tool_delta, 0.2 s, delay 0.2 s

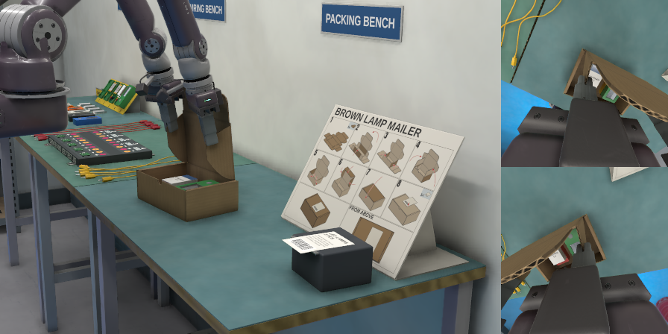R -93 361 1654, 19 97 12, 36 4 -93, 2. L -204 360 1805, 16 97 16, 79 -3 -61, 2. Base. Camera 546, 0 25 97, 100 0 0

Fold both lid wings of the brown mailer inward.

R499500503500498509520 L498502503501498492520 B500500500
